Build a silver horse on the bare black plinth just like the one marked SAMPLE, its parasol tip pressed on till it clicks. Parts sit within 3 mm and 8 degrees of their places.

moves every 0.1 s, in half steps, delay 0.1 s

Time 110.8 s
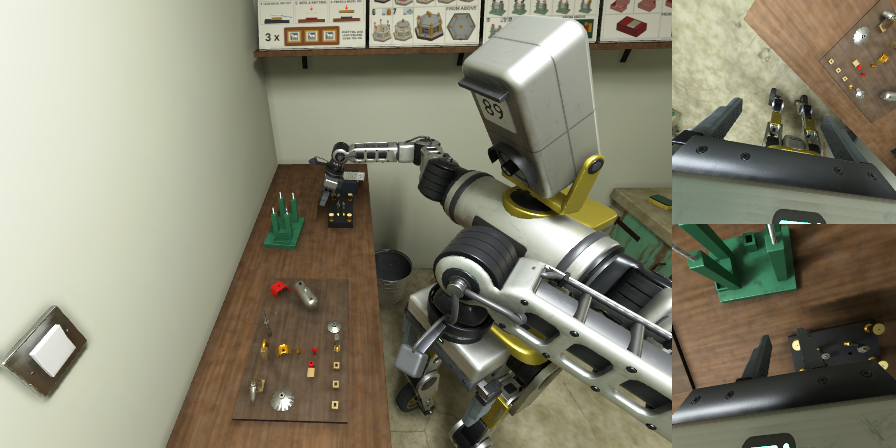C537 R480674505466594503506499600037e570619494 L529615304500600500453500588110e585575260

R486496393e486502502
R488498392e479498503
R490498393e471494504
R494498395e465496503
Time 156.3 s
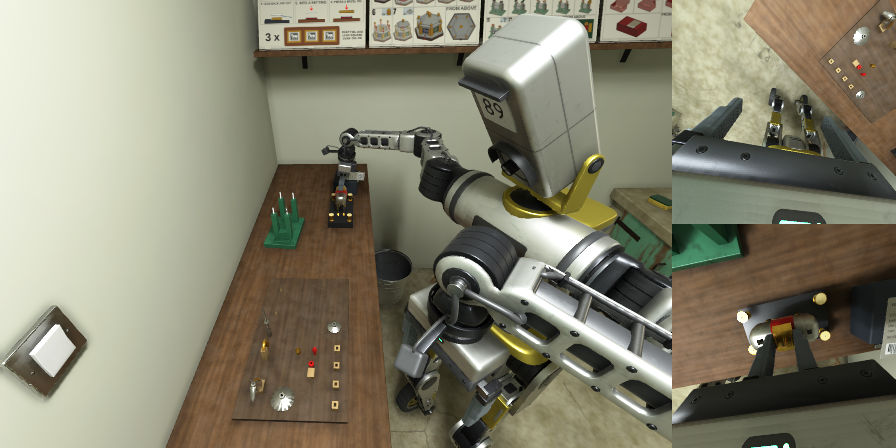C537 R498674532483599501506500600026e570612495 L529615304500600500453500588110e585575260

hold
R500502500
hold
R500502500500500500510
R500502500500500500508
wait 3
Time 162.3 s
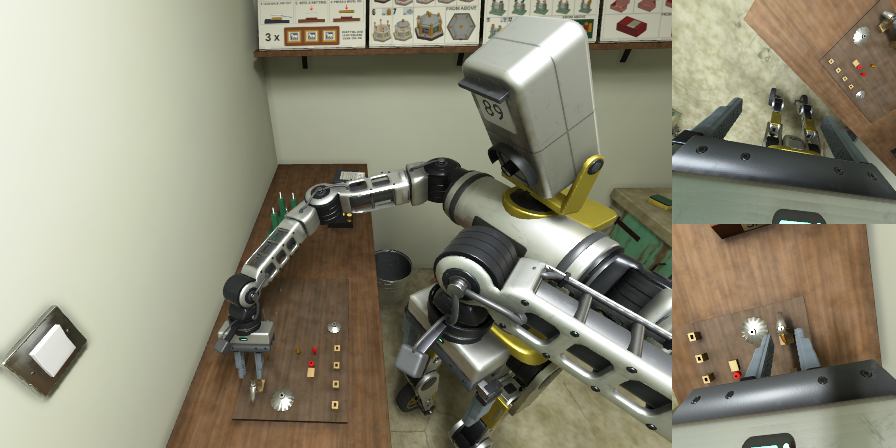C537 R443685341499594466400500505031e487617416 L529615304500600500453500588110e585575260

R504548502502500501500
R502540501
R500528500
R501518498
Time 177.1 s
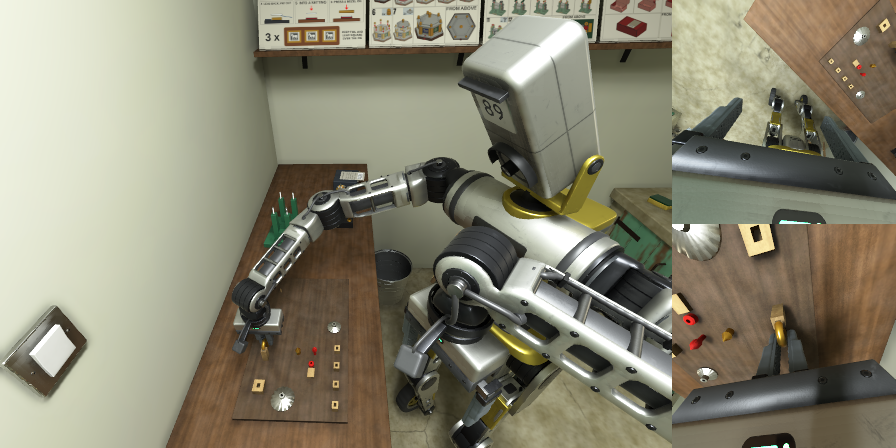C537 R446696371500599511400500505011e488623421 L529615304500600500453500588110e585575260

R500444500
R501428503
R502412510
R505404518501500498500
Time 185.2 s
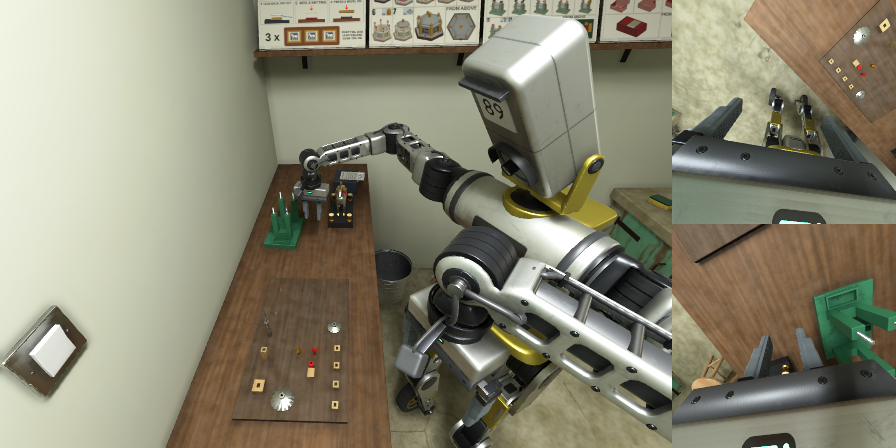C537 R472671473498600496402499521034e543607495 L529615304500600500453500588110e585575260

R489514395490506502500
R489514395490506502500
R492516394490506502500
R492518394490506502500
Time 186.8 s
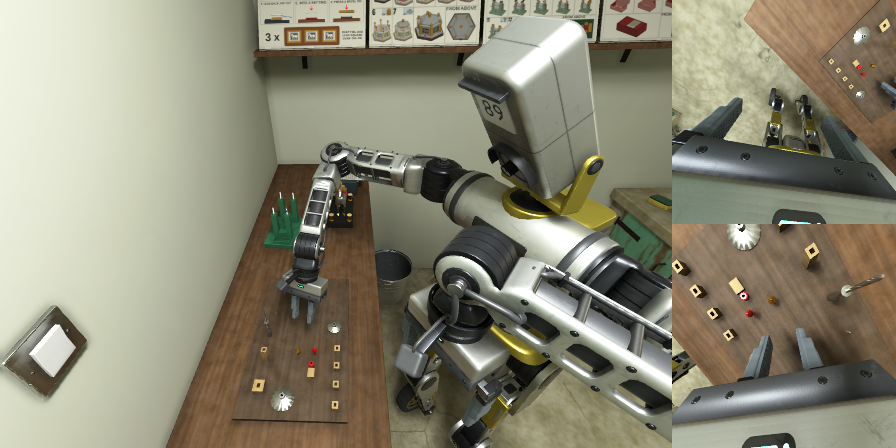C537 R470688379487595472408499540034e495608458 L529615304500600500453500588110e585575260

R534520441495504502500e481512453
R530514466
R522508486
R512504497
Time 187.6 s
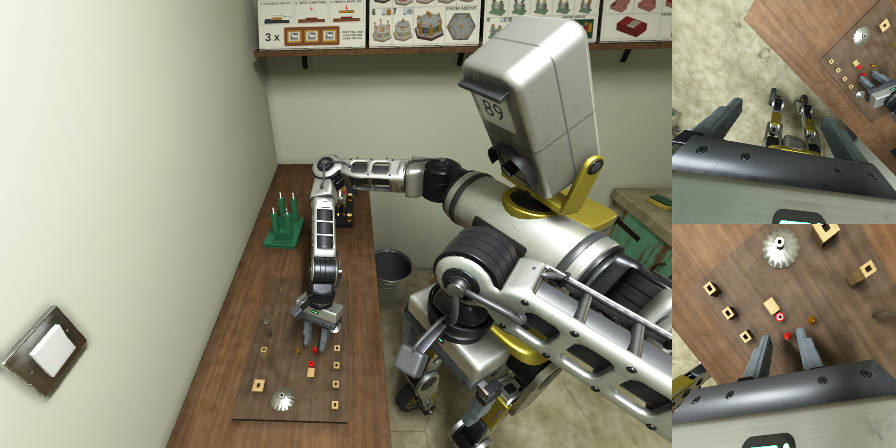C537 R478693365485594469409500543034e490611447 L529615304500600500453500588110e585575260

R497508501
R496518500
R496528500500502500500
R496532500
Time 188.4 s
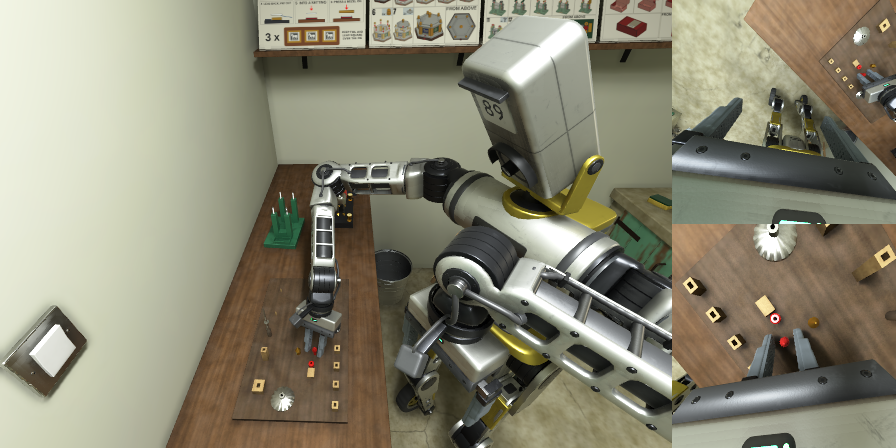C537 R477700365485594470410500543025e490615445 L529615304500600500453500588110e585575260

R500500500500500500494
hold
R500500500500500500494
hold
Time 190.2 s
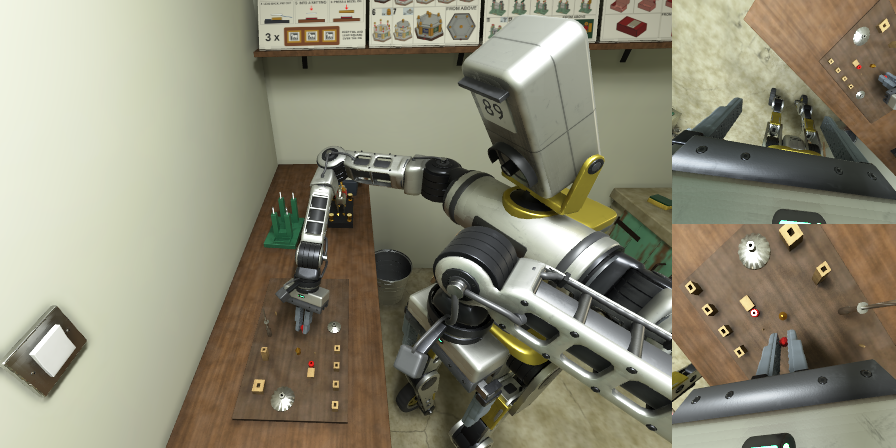C537 R469687377486594469410500543012e495608458 L529615304500600500453500588110e585575260

R488468601
R493468601
R497470601
R499472602
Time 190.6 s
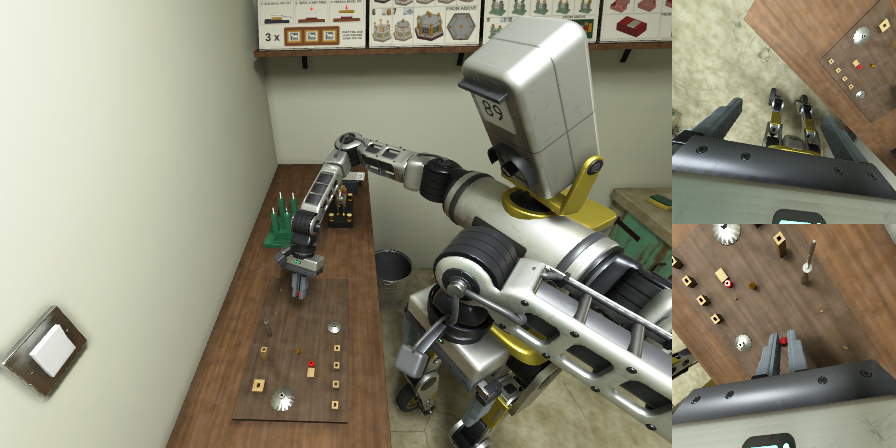C537 R466680399486594468410500543012e508605476 L529615304500600500453500588110e585575260

R501472603
R503472604
R507474604
R508476602
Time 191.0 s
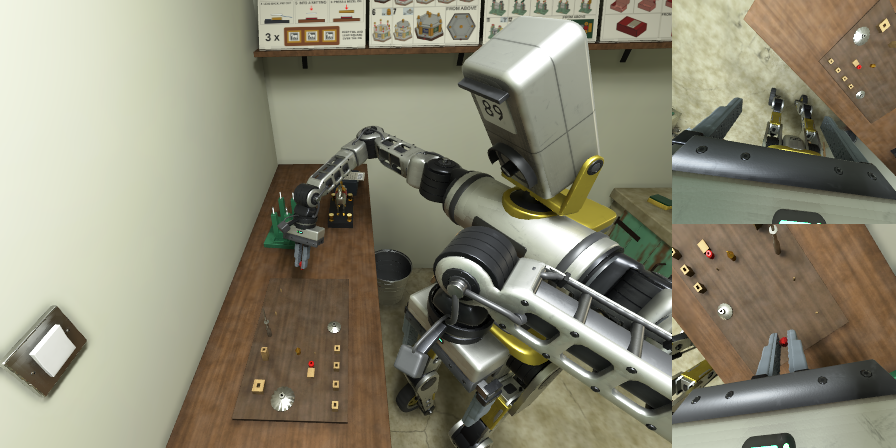C537 R467673422486594468410501543012e525606488 L529615304500600500453500588110e585575260

R510476603e570510525
R512476604e565512521
R513478605e559510516
R513478605e555510511
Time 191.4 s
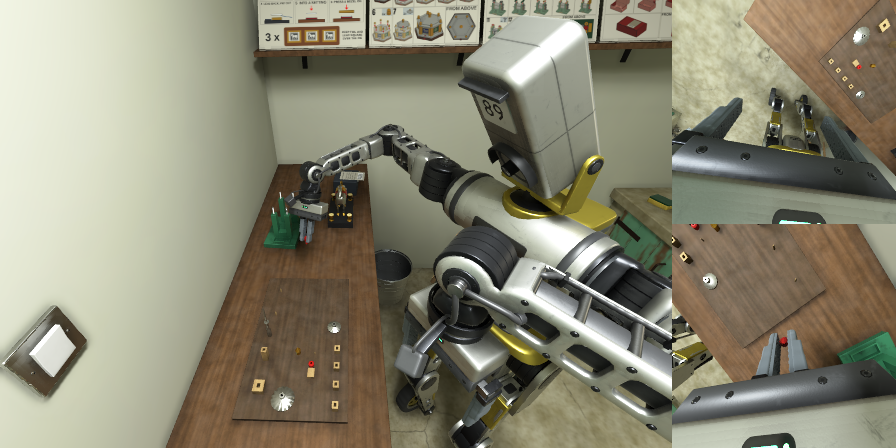C537 R469667445486594468410501543012e541608494 L529615304500600500453500588110e585575260

R516478604502500501500e547508508
R519480603e542508505
R521480604
R521478602
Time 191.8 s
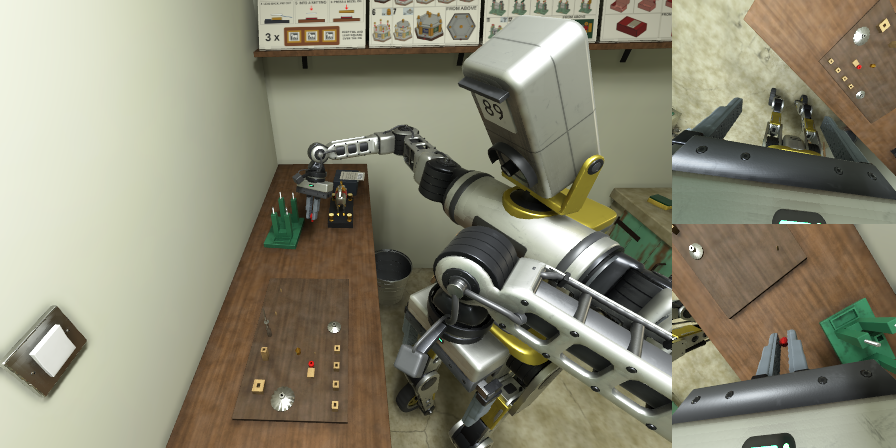C537 R473663468485594469410500543012e553610496 L529615304500600500453500588110e585575260

R526480602
R528482603
R530484602e511502501
R534486599e509504500
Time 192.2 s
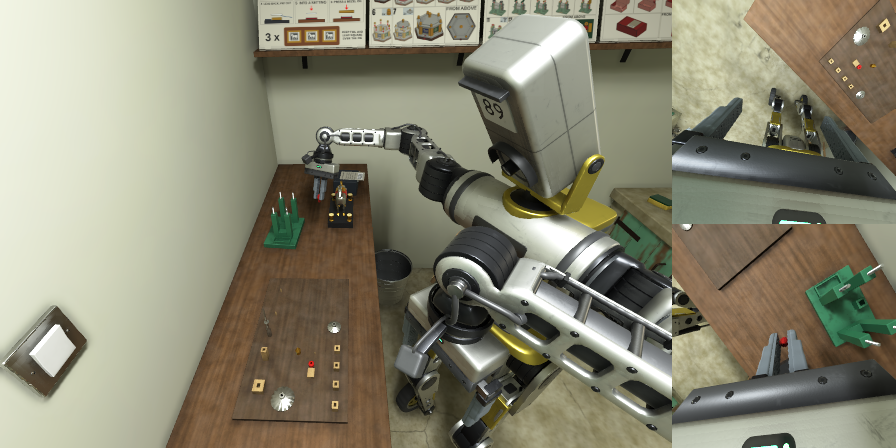C537 R479658491485594469410500543012e558609496 L529615304500600500453500588110e585575260

R542488596e509500500
R547490590
R552496572
R551502550
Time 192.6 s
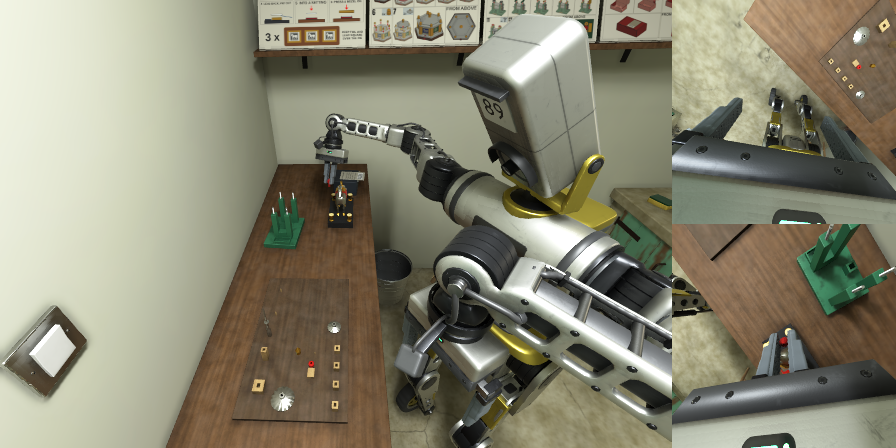C537 R488655512485594468410500543012e560609496 L529615304500600500453500588110e585575260

R540504527
R527506509
R513504502
hold
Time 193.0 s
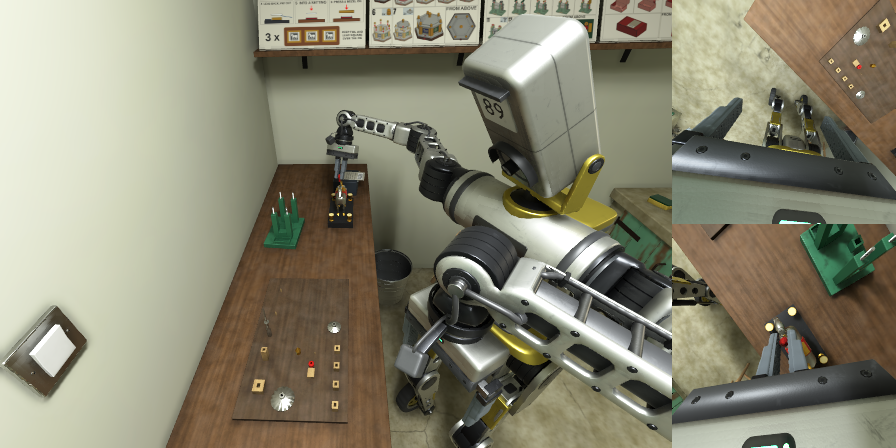C537 R497656519485594469410500543012e565609496 L529615304500600500453500588110e585575260

hold
R498502486
R496506476
R496512480501500498500
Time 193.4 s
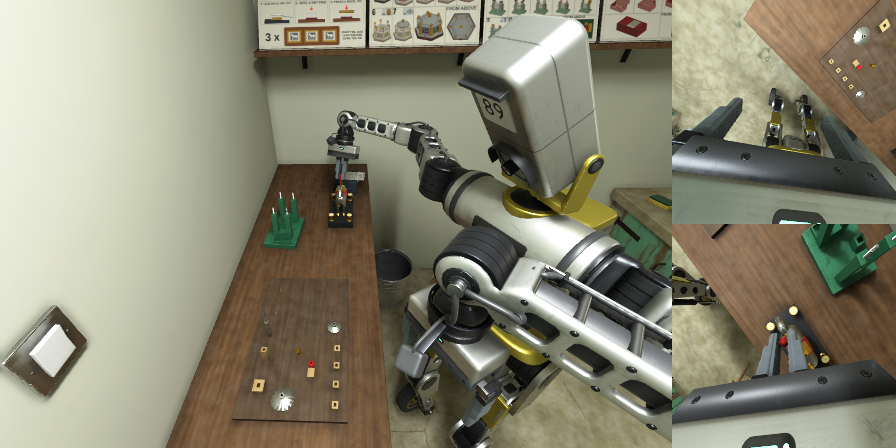C537 R498656518486594469409500542012e566609496 L529615304500600500453500588110e585575260

R498520490
R498520499e498514499
R501516503
R499510502
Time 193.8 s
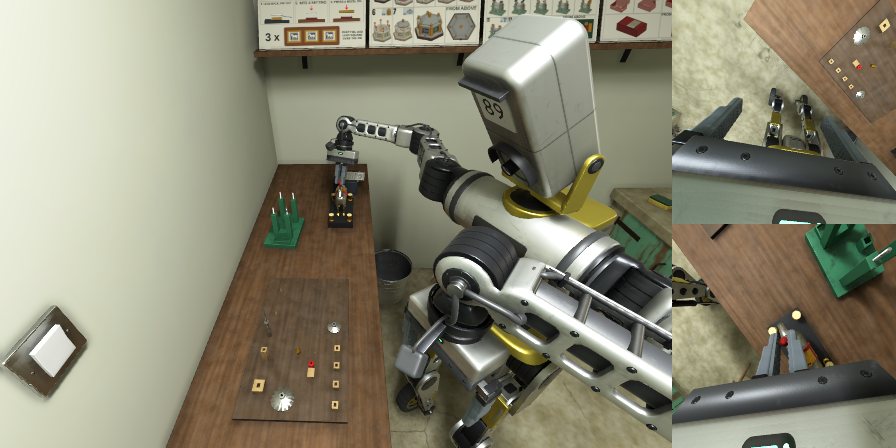C537 R497660516486594469409501542012e567611496 L529615304500600500453500588110e585575260

R499506502
R500504500
hold
hold
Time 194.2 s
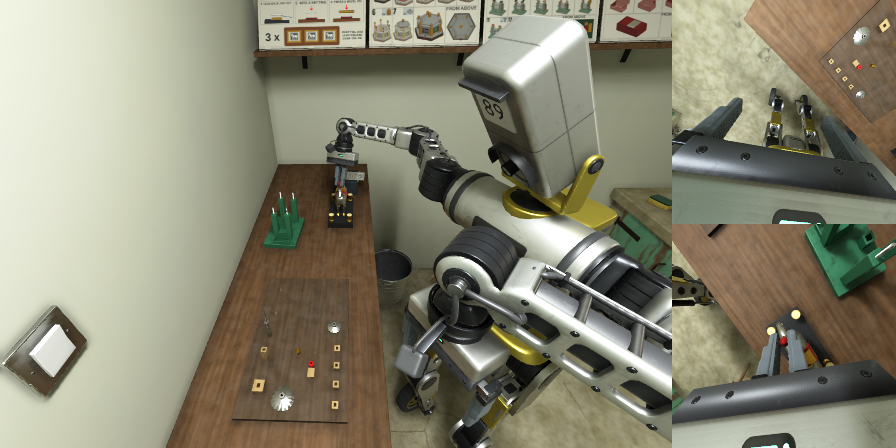C537 R497661516486594469409501542012e567611496 L529615304500600500453500588110e585575260

hold
R500502500500500500510
R500502500500500500509
hold
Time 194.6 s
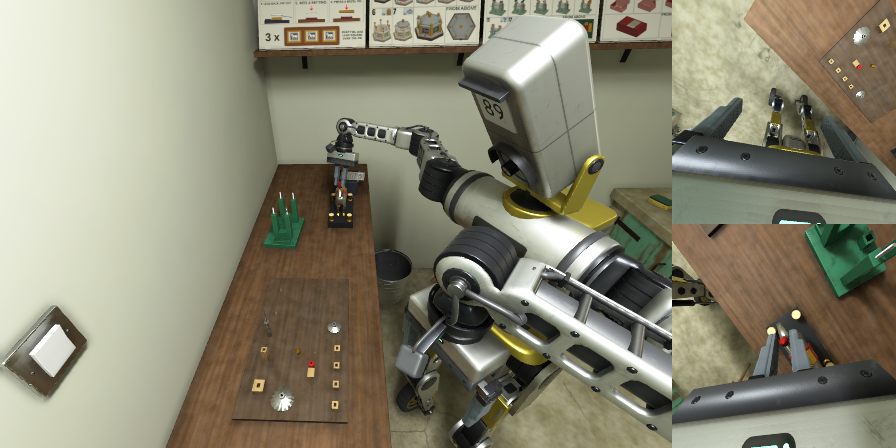C537 R497661516486594469409501542022e567611496 L529615304500600500453500588110e585575260

hold
R500494500
R500484500
R500472500
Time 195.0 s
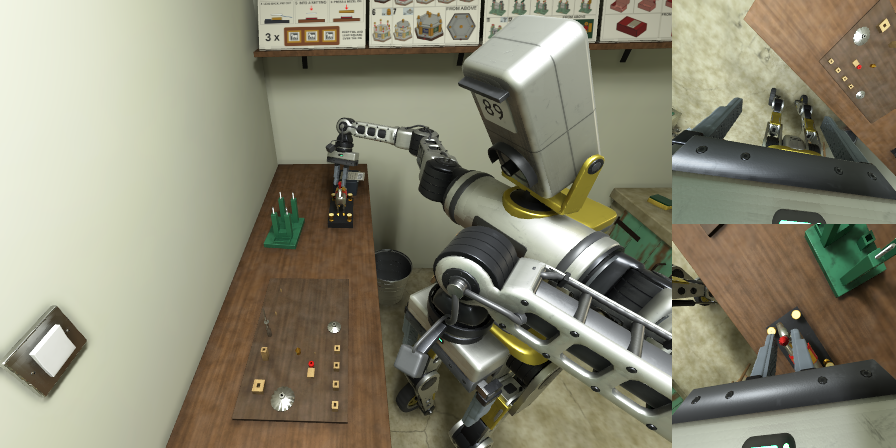C537 R497660516486594469409501542021e567611496 L529615304500600500453500588110e585575260

R500458500
R495456487500500500513
R486464464
R476476439
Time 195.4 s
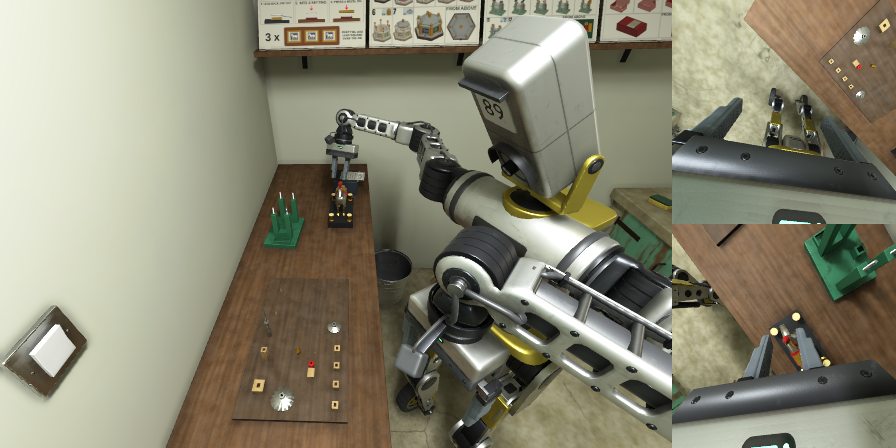C537 R496652514486594469409501543034e567608496 L529615304500600500453500588110e585575260

R468488415e503506499
R463496404e491510500
R460500400e487508500
R461504398
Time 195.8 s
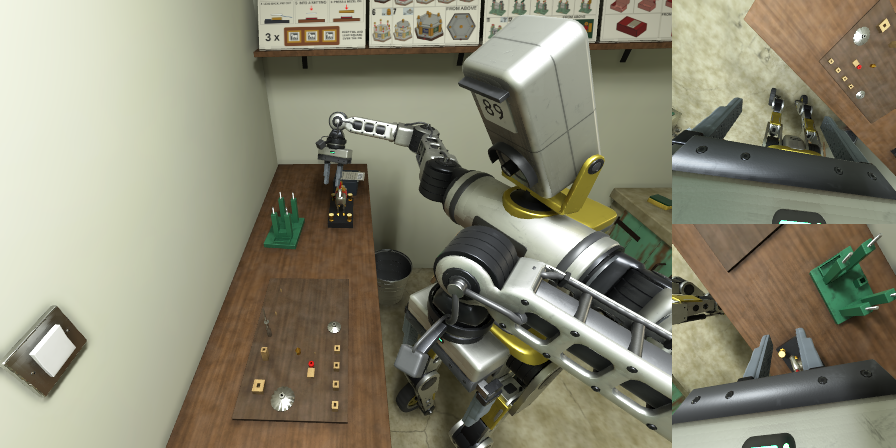C537 R489649495486594470410500543034e566609496 L529614304500600500453500588110e585575260

R463508399
R462508401
R462510401
R462510401e450502498
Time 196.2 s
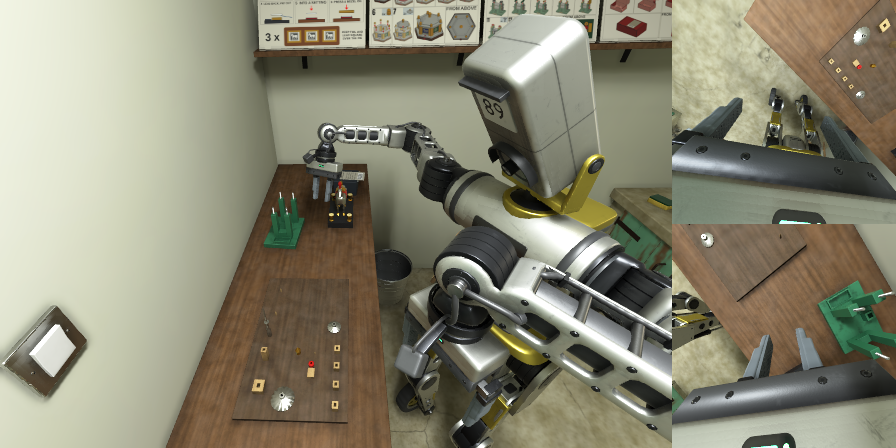C537 R480651473486594470410500543034e560608496 L529615304500600500453500588110e585575260

R463512402
R462512401499502502500
R463514402
R463514404
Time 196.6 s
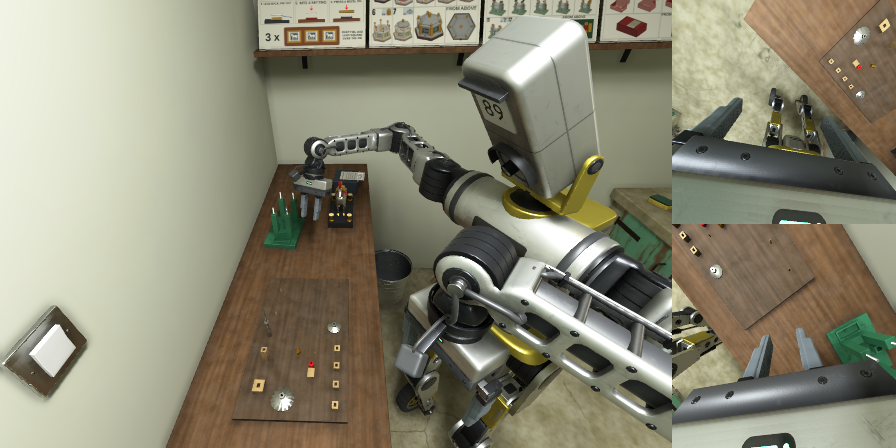C537 R471654451486594470410500543034e547607496 L529615304500600500453500588110e585575260

R462514401
R462516401
R463516404
R463516404
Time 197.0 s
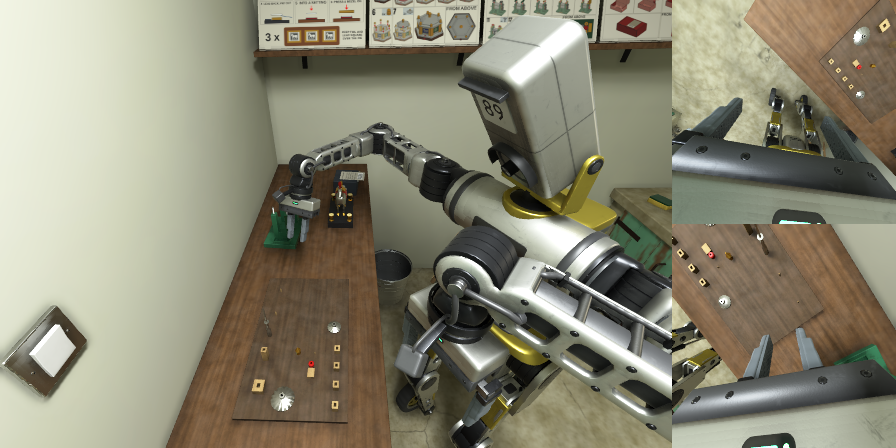C537 R463658429486594470410500543034e530605490 L529615304500600500453500588110e585575260

R463518402
R463520404
R463520404e426496437
R463520404499500502500e431496433
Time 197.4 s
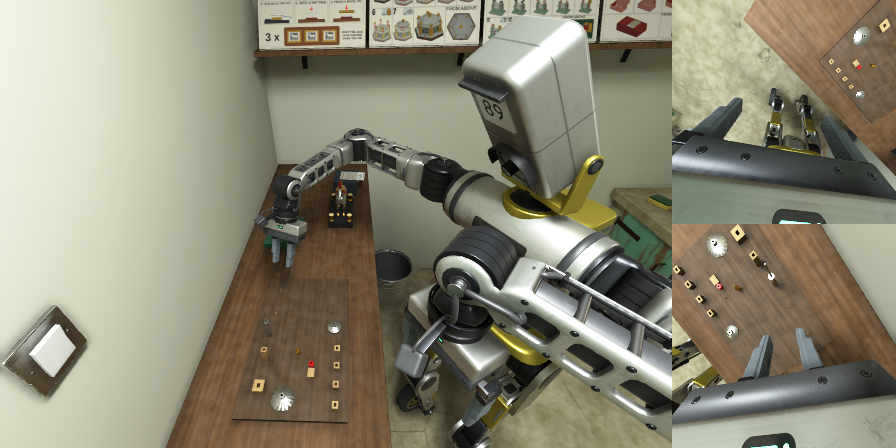C537 R454662407486594470410500543034e512604479 L529615304500600500453500588110e585575260

R462522406e435500428
R466524414e446504429
R472522426
R479520447
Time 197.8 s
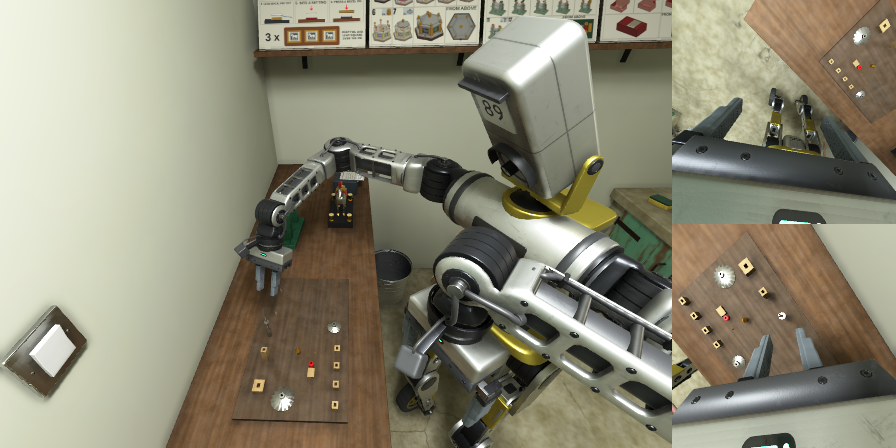C537 R446667387486594470410500543034e498604463 L529615303500600500453500588110e585575260

R486518469
R493512488
R497504496
hold
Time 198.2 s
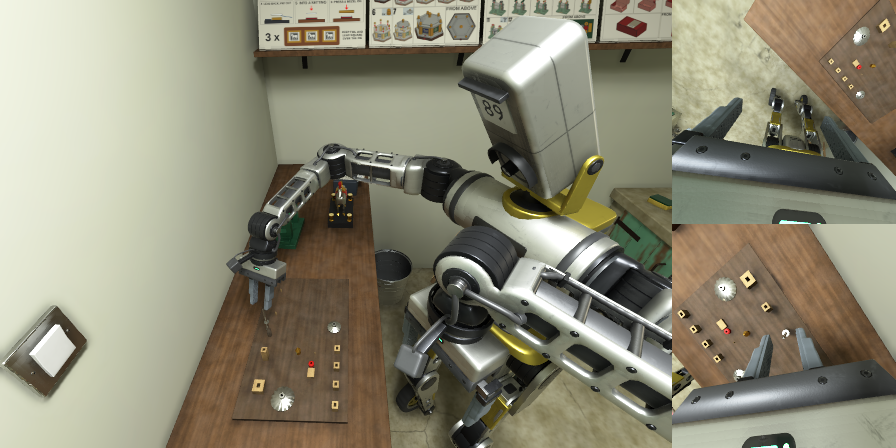C537 R444670381485594469410500543034e493606455 L529615304500600500453500588110e585575260

hold
R502512501500500500494
R503524499
R503542499500500500494
R501552498
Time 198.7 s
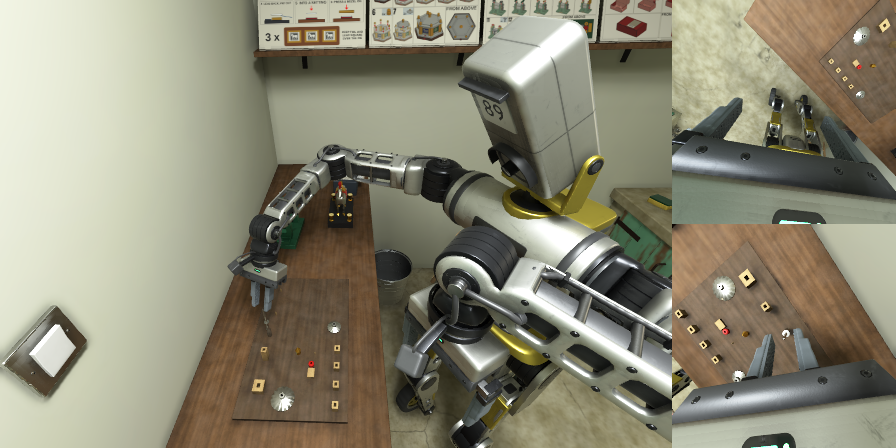C537 R444673381485594469410500543028e493607455 L529615304500600500453500588110e585575260

R501552498500498500496
R500544500
R502532501
R502522501
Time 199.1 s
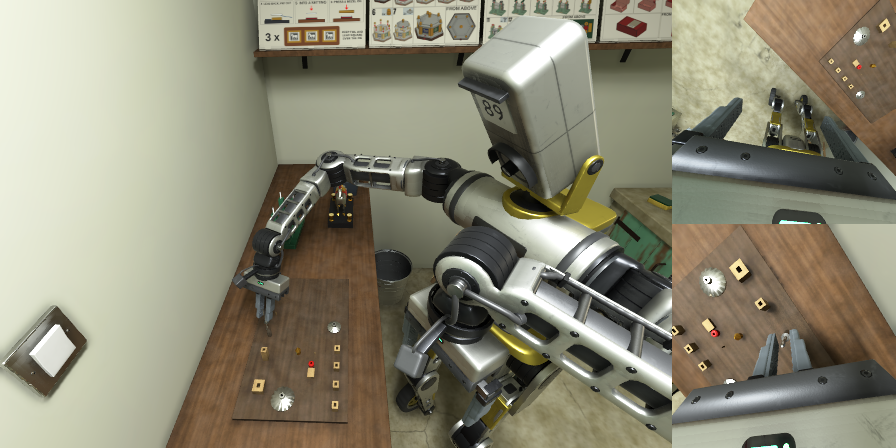C537 R444684380486594469409500543018e492611453 L529615304500600500453500588110e585575260

R500510500
hold
hold
R500500500500500500494
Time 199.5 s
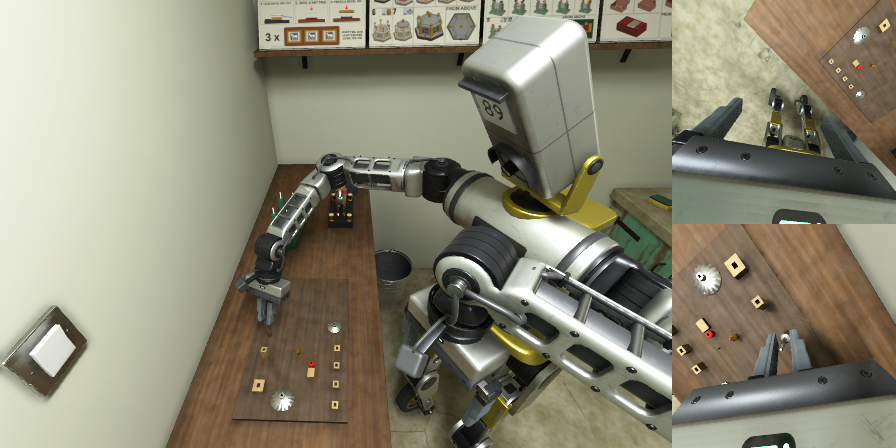C537 R444687380485594469410500543018e492612453 L529615304500600500453500588110e585575260

hold
hold
R500500500500500500496
hold
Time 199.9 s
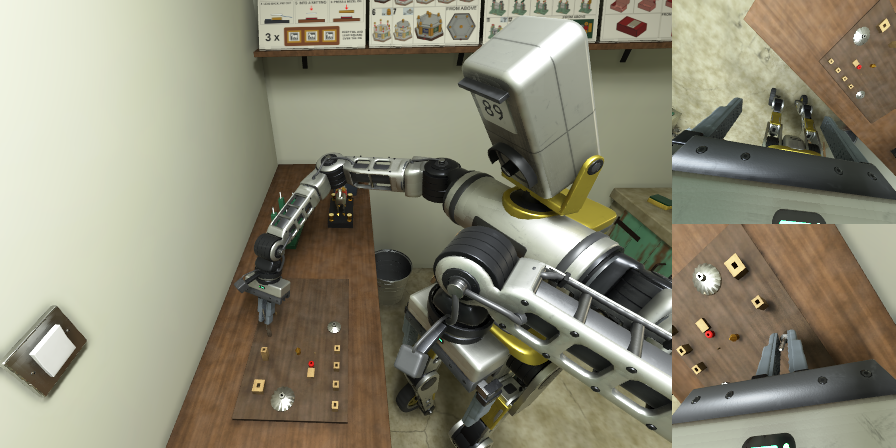C537 R444687380485594469410500543005e492612453 L529615304500600500453500588110e585575260

R500500500500500500497
hold
hold
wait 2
R500486500498502499504
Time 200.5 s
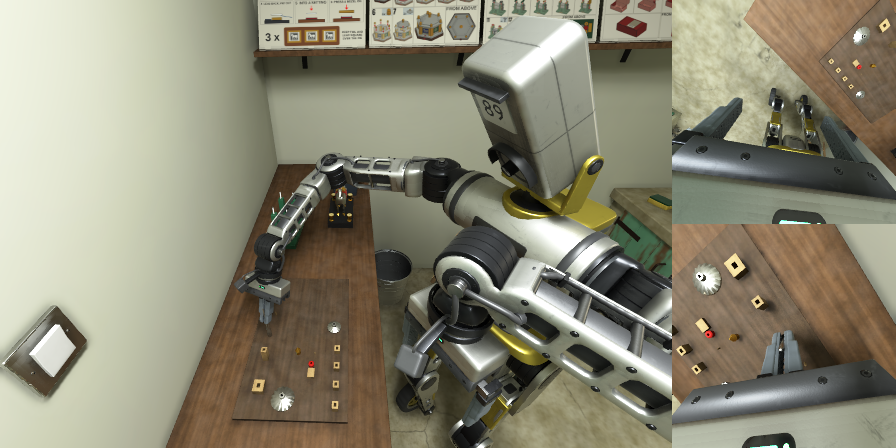C537 R444687380485594469410500543004e492612453 L529615304500600500453500588110e585575260

R500470500
R500458500
R501450503
R507446521
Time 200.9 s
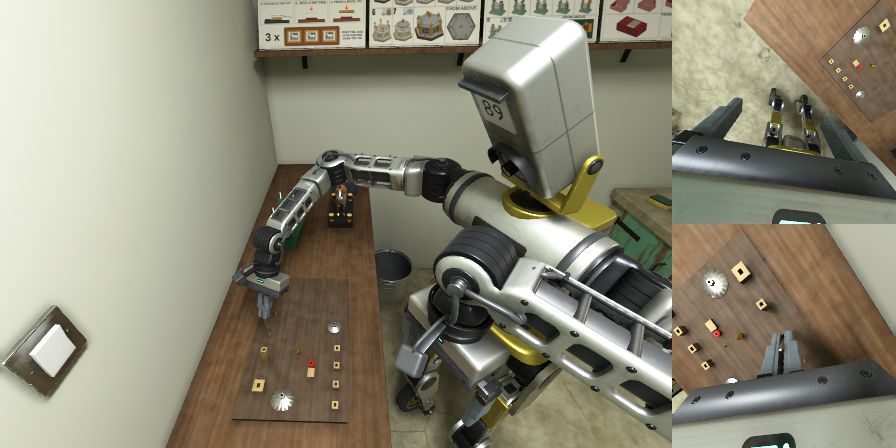C537 R444680381485594469410500543004e493610454 L529615304500600500453500588110e585575260

R515446543500502500500
R524446565500504500500
R528446578500504500500
R531448587500504500500
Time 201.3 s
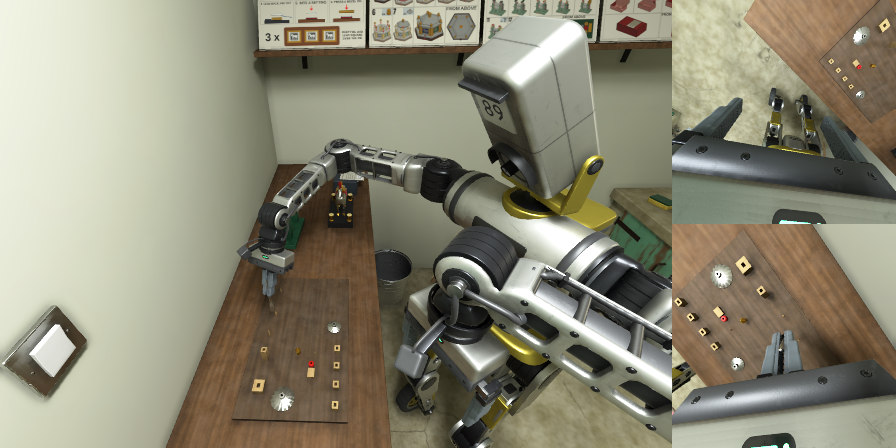C537 R448668392484594469411500545004e498606464 L529615304500600500453500588110e585575260

R532452589500504500500
R532454589501504498500
R534456590501504498500
R533458592500504500500
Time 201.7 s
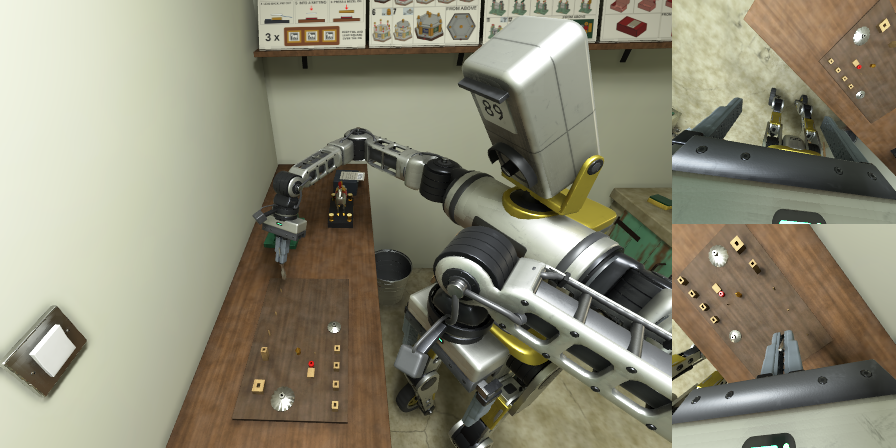C537 R456657411483594469412500548004e512604479 L529615304500600500453500588110e585575260

R533460592500504500500
R533462592501504498500
R532462594501504498500e573512533
R532462594500504500500e572518526
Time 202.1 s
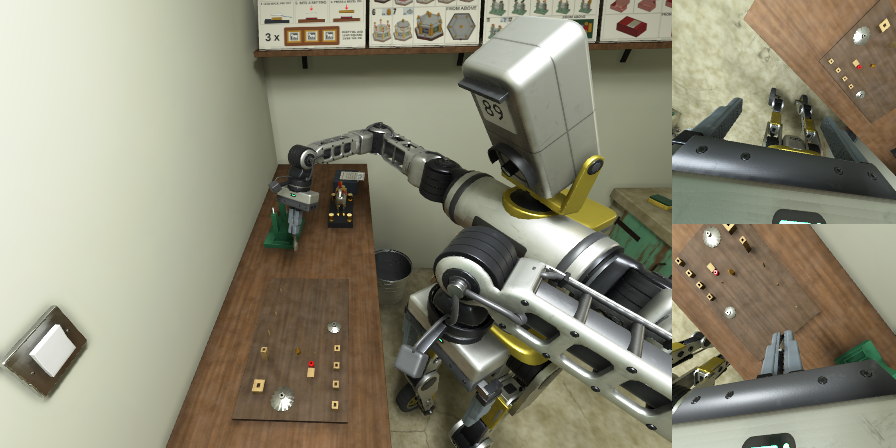C537 R463648432482594470414500551004e529604490 L529615304500600500453500588110e585575260

R534464595500504500500e567516522
R534468595501504498500e559512516
R533470596501506498500e555514511
R533470596e554518509
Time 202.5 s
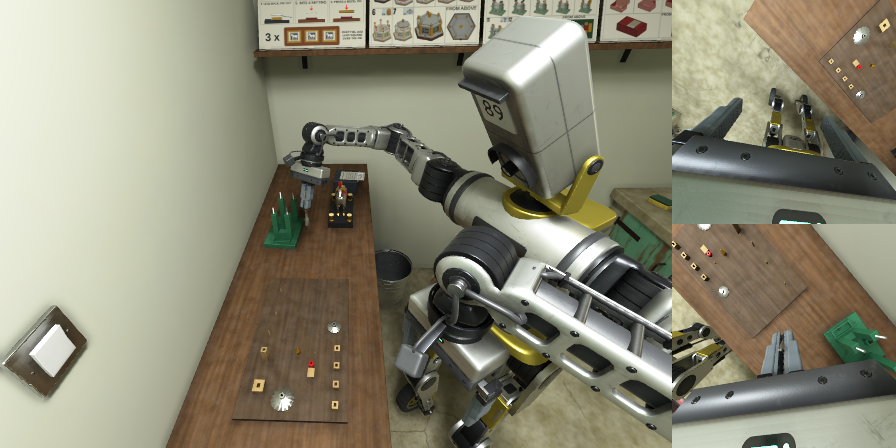C537 R471640453481594471416500554004e544608495 L529615304500600500453500588110e585575260

R533472596500504500500
R533474596500506500500
R534476599501506498500
R534478599501504498500e538482503
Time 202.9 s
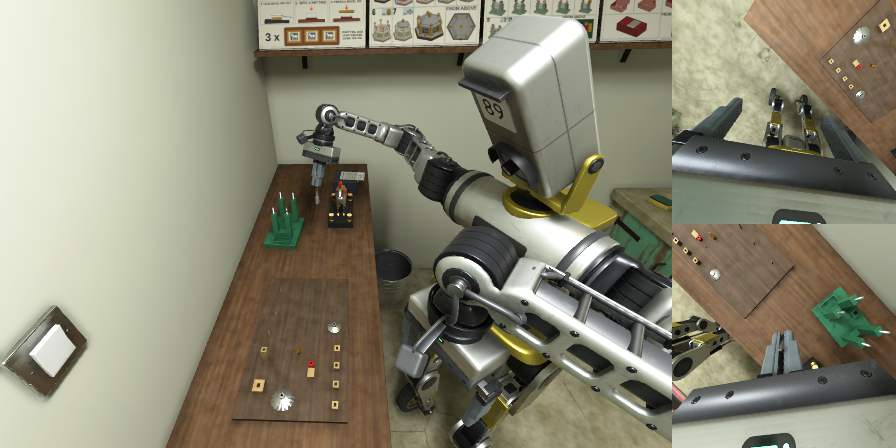C537 R479634474480594471418500557004e555611496 L529615304500600500453500588110e585575260

R535482597500504500500e538466503
R537484598502506501500e539462501
R536488600502506501500e531460500 Le500498500
R534494599500504500500e519458498
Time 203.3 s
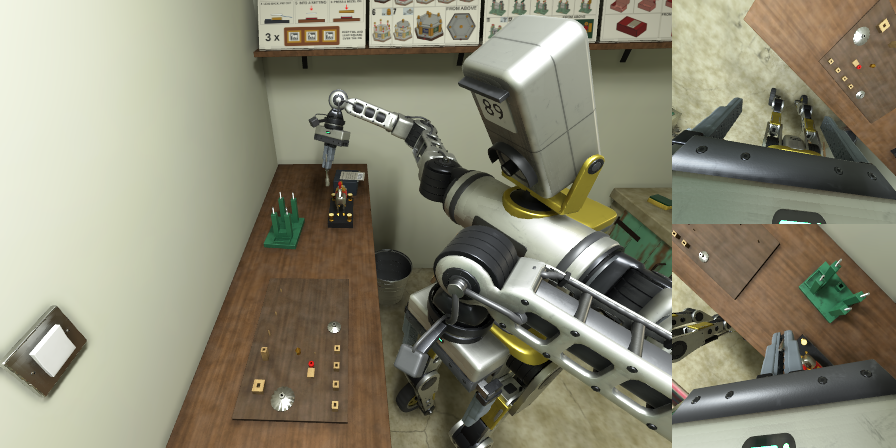C537 R487630496479594472420500560004e564605496 L529615304500600500453500588110e585575260

R534500599501506498500e510470498
R534508599503506499500e497488501
R535522597502504501500
R532542589502504501500
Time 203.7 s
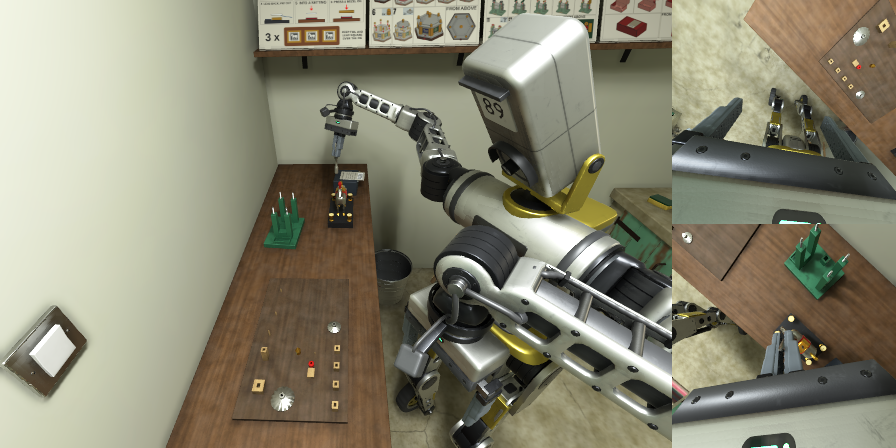C537 R495631518478594472422501563004e566599496 L529615304500600500453500588110e585574260

R525556577501504498500
R517564553501504498500
R510564529
R503548512
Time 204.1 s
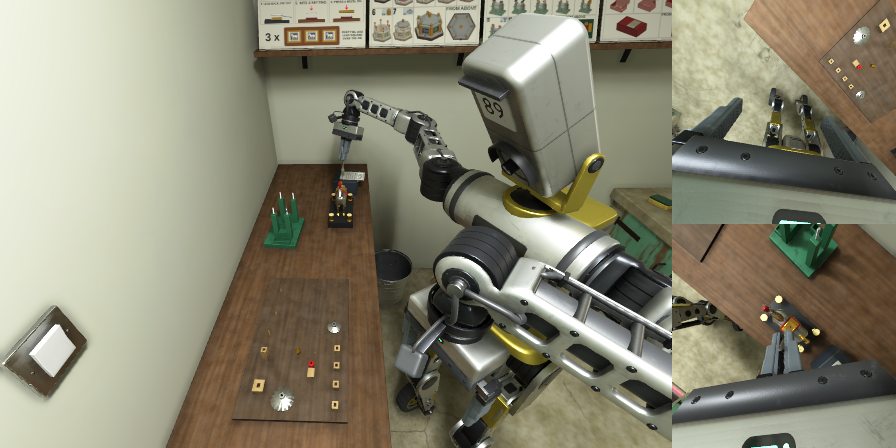C537 R501643532478594473424501565004e563601496 L529615304500600500453500588110e585574260

R501530503
R500514500
hold
hold
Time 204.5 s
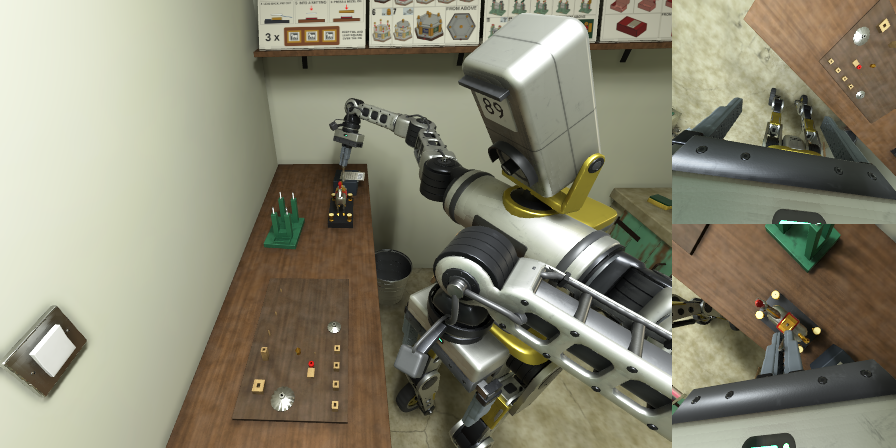C537 R501649533478594473424500565004e563604497 L529615304500600500453500588110e585574260

R493500492
R486500487
R486506487501500503500
R489510490
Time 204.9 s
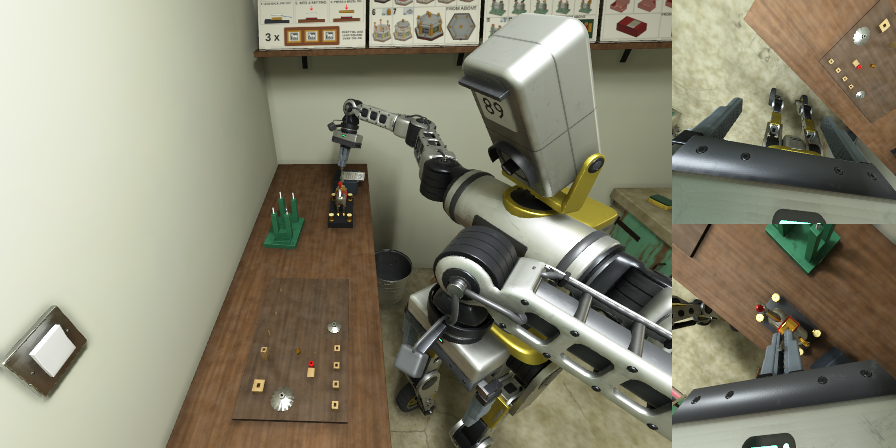C537 R499649532478594474424500565004e563604497 L529615304500600500453500588110e585574260

R495514496
R498518499
R500522500e500516500
R500526500
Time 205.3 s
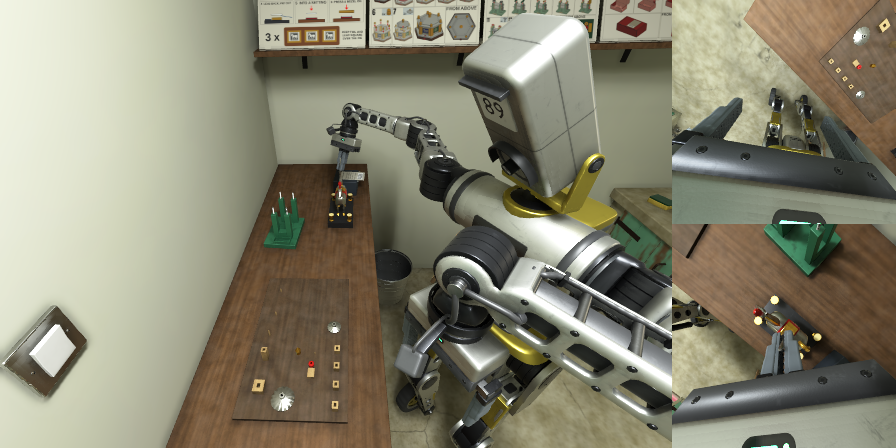C537 R498653531477594474424499565004e564605496 L529615304500600500453500588110e585574260

R500520500
R500514500
hold
R500502500
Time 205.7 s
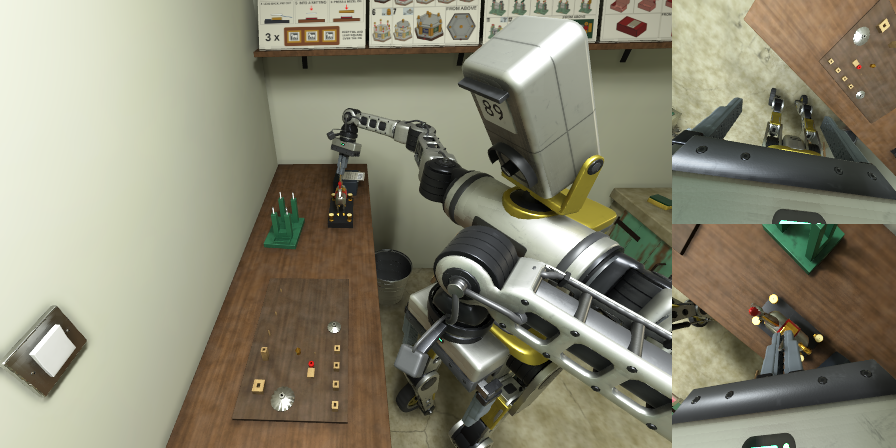C537 R498657531477594474424499565004e564608496 L529615304500600500453500588110e585575260

hold
hold
R500502500500500500510
R500502500500500500509
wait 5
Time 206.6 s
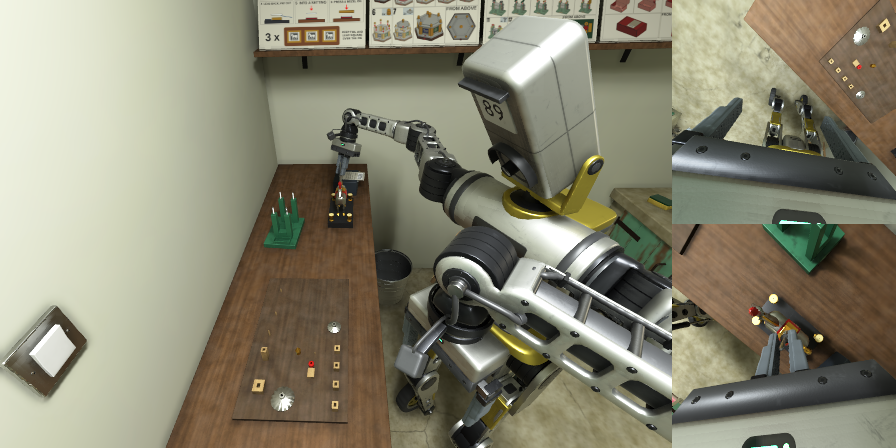C537 R498657531477594474424499565013e564608496 L529615304500600500453500588110e585575260

hold
R500494500
R500482500
R500466500
R500450500
